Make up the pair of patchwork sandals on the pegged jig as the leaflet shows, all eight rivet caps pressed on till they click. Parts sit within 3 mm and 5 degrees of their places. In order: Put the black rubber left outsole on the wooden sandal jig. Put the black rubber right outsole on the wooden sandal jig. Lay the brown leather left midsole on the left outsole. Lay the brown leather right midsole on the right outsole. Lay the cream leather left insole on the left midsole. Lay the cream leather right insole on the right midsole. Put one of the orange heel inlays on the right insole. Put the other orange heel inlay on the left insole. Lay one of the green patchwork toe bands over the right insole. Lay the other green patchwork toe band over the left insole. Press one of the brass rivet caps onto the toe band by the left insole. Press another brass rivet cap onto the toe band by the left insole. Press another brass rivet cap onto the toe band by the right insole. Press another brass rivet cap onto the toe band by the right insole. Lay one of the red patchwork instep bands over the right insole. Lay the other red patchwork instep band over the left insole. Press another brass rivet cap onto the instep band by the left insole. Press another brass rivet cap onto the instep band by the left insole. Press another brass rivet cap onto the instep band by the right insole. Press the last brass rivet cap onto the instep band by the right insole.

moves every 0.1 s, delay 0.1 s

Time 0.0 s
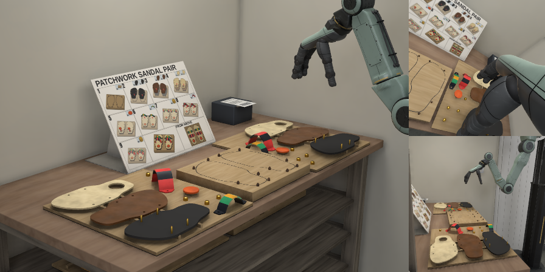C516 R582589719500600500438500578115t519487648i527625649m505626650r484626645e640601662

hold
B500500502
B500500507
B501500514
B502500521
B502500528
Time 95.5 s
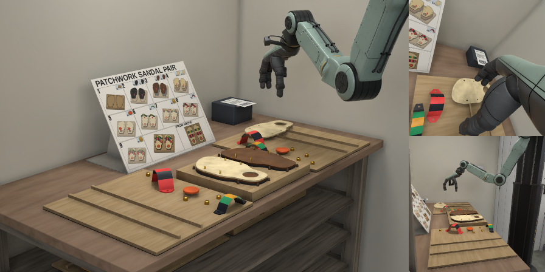C516 R558607770498600501470499595096t519499649i531614650m508614650r487549579e600578666

R510482548501488500500
R511482548501488500500
R511483547500488500500
R509485542500490500500
R507486536501491500500
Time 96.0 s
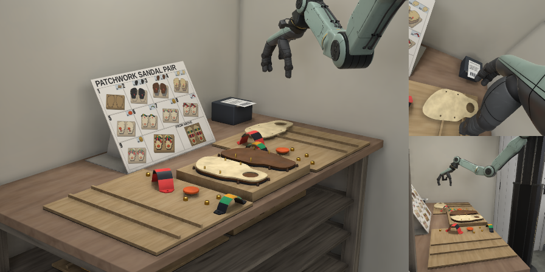C516 R565597797499600500448500585096t519499649i531614650m508614650r487549579e602561692

R507488532501492500500
R506489528501493500500
R505490525500494500500
R504492522500495500500
R504493519501495500500
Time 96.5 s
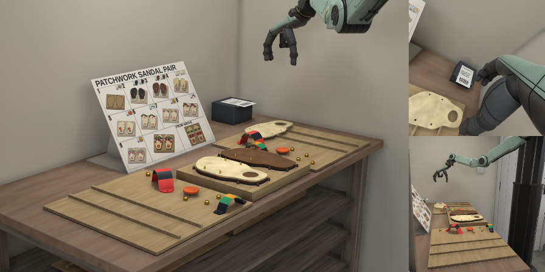C516 R570591814500600499435501576096t519499649i531614650m508614650r487549579e604539710

R503495515501496500500
R501496508
hold
hold
hold
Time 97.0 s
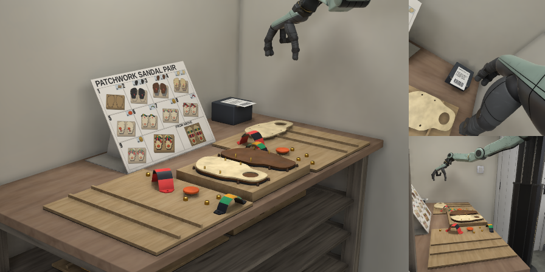C516 R572588821500600500431500572096t519499649i531614650m508614650r487549579e605525717

hold
R500501500
R500504500e500502501
R500509500e500508501
R500514500e500515501
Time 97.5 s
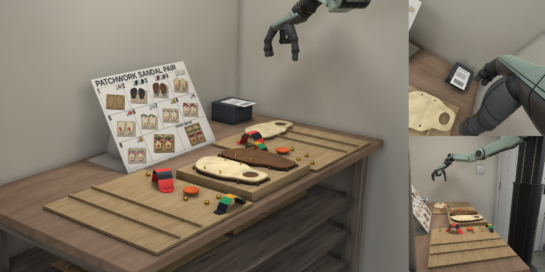C516 R571589821500600500431500572096t519499649i531614650m508614650r487549579e605526717

R500518500e500519500
R500522500e500518501
R500523500e500517501
R500521500e500518501
R500519500e500519500
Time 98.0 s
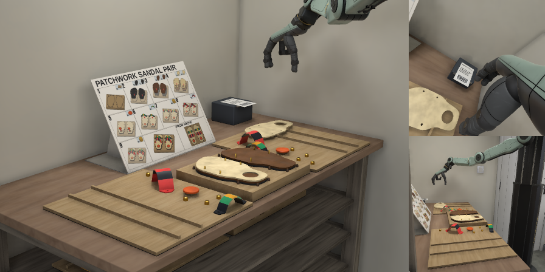C516 R571600821500600500431500572096t519499649i531614650m508614650r487549579e605535717

R500519499e500519500
R500517499e500518500
R500516500e500517500
R500517500e500518501
R500519500e500519500
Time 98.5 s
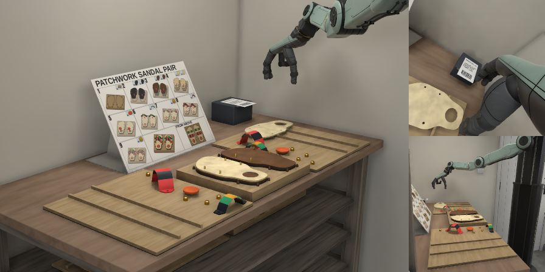C516 R571611821500600500431500572096t519499649i531614650m508614650r487549579e605545717

R500519499e500520500
R500518499e500518500
R500516500e500516501
R500516500e500517501
R500517500e500518500
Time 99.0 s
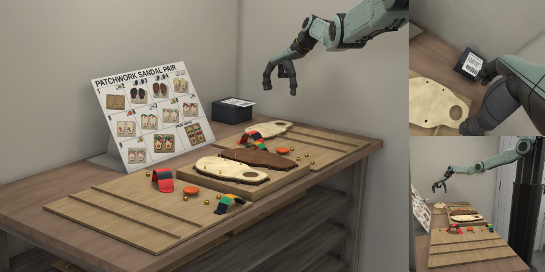C516 R571621821500600500431500572096t519499649i531614650m508614650r487549579e605555717

R500517500e500519500
R500518500e500519500
R500519499e500519500
R500518499e500517500
R500516500e500516501
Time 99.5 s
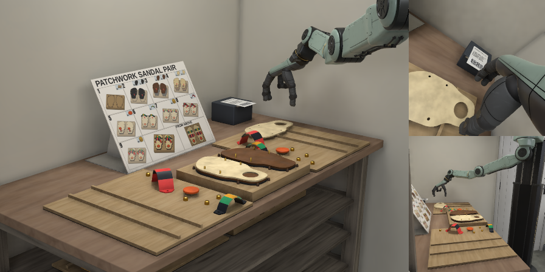C516 R571631821500600500431500572096t519499649i531614650m508614650r487549579e605565717

R500517500e500517501
R500517500e500518500
R500517500e500519500
R500518500e500519500
R500517499e500520500
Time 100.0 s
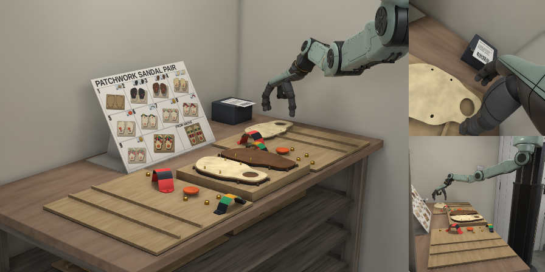C516 R571641821500600500431500573096t519499649i531614650m508614650r487549579e605575717

R500513499e500519500
R500508500e500515500
R500503500e500508502
hold
hold
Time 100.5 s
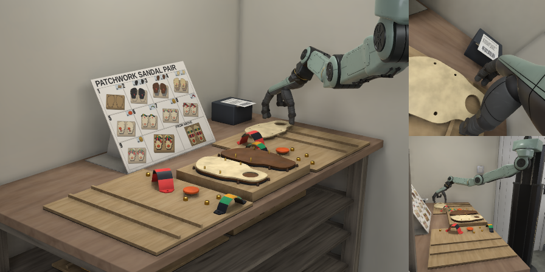C516 R571647821500600500431500572096t519499649i531614650m508614650r487549579e605584717

hold
hold
R500506500
R500512500
R501513499
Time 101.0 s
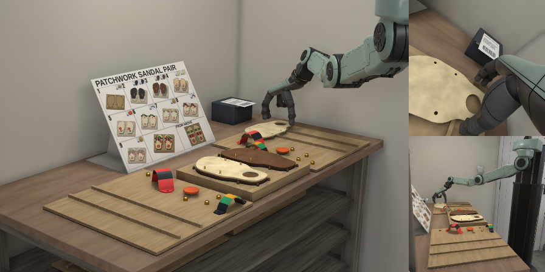C516 R571649821500600500431500572096t519499649i531614650m508614650r487549579e605583717

R501512499
R500508500
hold
hold
Rt500502500i500498500m500498500
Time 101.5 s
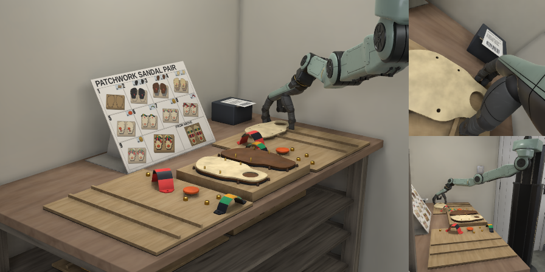C516 R572653821500600500431500572096t519499649i531614650m508614650r487549579e605582718

Rt500505500i500495500m500495500
Rm500495500
Rt500505500i500495500m500495500
Rt500505500i500495500m500495500
Rt500505500i500495500m500495500
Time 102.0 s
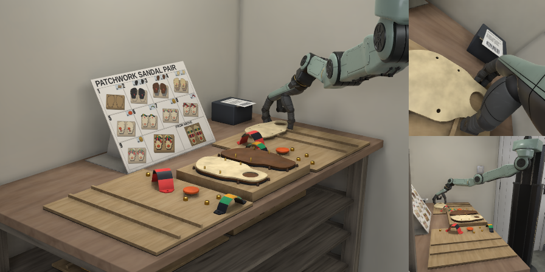C516 R571653821500600500431500572086t519504649i530608650m508610650r487549579e605582718

Rt500499500i501500500m500495500
Rt500499500m500495500
Rm500495500
Rt500501500i500499500m500500501
Rt501515500i499493500m500494499r500500499
Rt501529498i499486500m500488498r500500496
Rt502538496i498481500m500482497
R500500499r500500496
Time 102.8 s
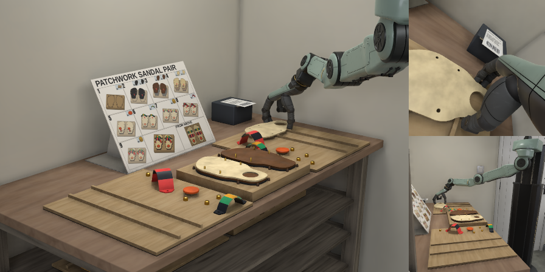C516 R572653821500600500431500572079t519507649i531606650m508605649r487549577e605582718

Rt503538495i498479499m499480497r500500497
Rr500500497
Rr500501497
hold
R500497500t502538495r500501497e500495501
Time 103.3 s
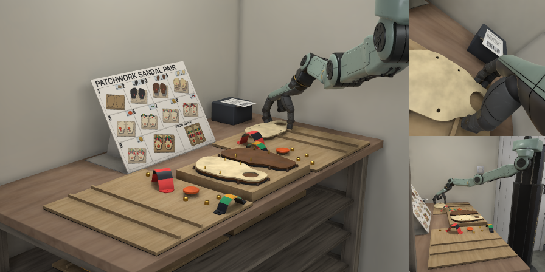C516 R572653821500600500431500572079t519507649i530606650m508604649r487549572e605583718

R500491500e500489500
R500484500i499480499r500501497e500484500
R500478499e500482500
R500474499e500482499
R500473500r500501499e500481499
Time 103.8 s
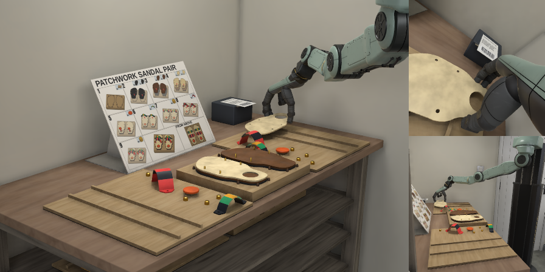C516 R572645821500600500431500573079t519507649i530605650m508604649r487551568e605576717

R500477500e500480500
R500481500e500480500
R500481500e500481500
R500481499e500481500
R500480499e500479500
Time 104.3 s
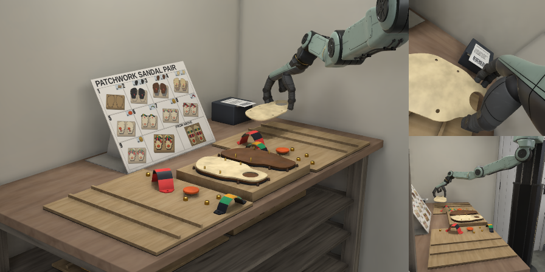C516 R572633821500600500431500573079t519507649i530605650m508604649r487552568e605566717

R500479500e500478500
R500479500e501480500
R500481499e501480500
R500480499e501479500
R500479500e500478501
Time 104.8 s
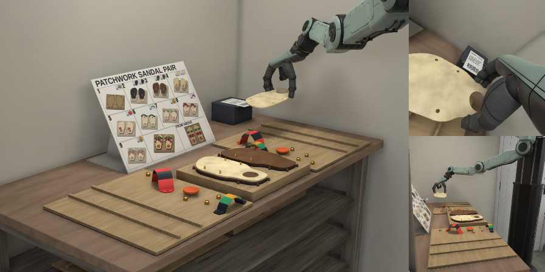C516 R571622821500600500431500573079t519507649i530605650m508604649r487552568e605555717

R500481500e500479501
R500486499e500479501
R500492499e500483501
Re500493501
hold
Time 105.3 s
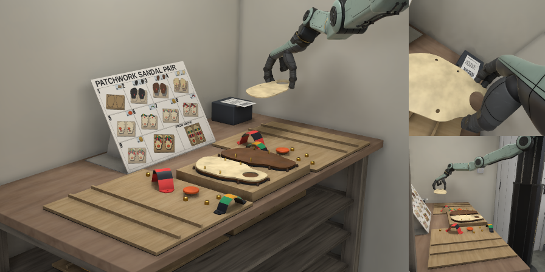C516 R572614821500600500431500572079t519507649i530605650m508604649r487552568e605544718

hold
hold
Rt501538495
R500500497500501501500
R500500493500502501500
R500501490500503500500
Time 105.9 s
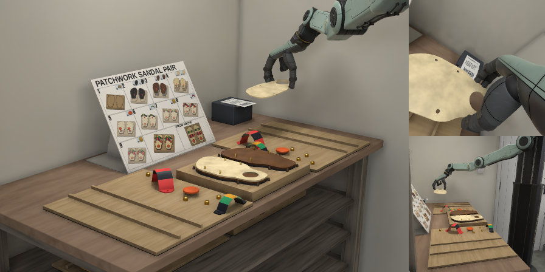C516 R571614820500600500432500573079t519507649i531605650m508604649r487552568e605546717

R498501487500505500500
R497503483500506501500
R498504481500507501500
R499503480499508500500
R498504477499509500500
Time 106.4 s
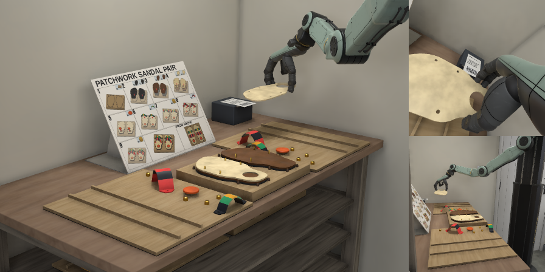C516 R570616813499600501439498579079t518507649i531605650m508604649r487552568e604565706

R497506472500510501500
R496507468500512501500
R496507463499514500500
R495508458499515500500
R495510455499517501500
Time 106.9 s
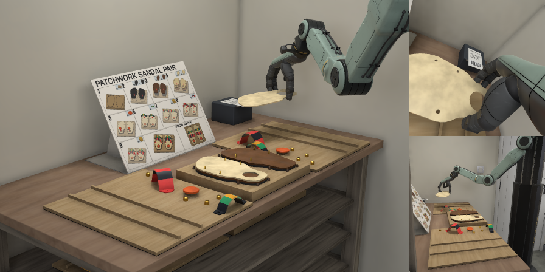C516 R568619796498600502458498591079t518507649i531605650m508604649r487552568e602584688

R494510453499518501500
R494510452499518501500
R494510452499518501500
R494511453499518501500
R494511453499518501500
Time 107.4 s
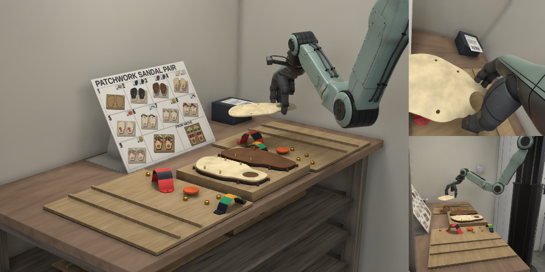C516 R565624770496600503492496600079t518507649i531605650m508604649r487552568e601599663

R494511452498518500500
R494510452498518500500
R494510453499518501500
R494511453499518501500
R494511453498517501500
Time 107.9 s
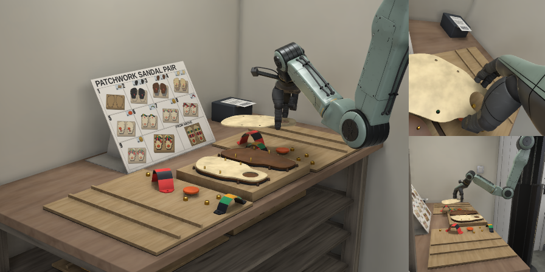C516 R561629744495600505527497596079t518507649i531605650m508604649r487552568e602606643

R494511453498517501500
R494511452498518502500
R494510453498518502500
R495510456498517501500
R495510459498515501500
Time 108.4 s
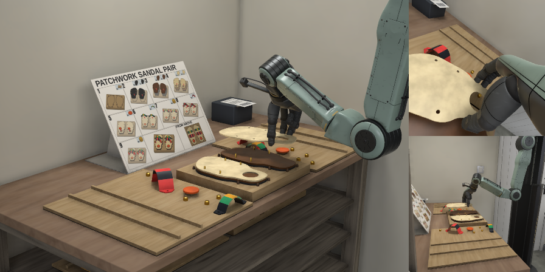C516 R558635717493600506559499581079t518507649i531605650m508604649r487552568e606608631

R495511470498511501500
R497513484498506500500
R498511494498502500500
hold
R500501500499500500500
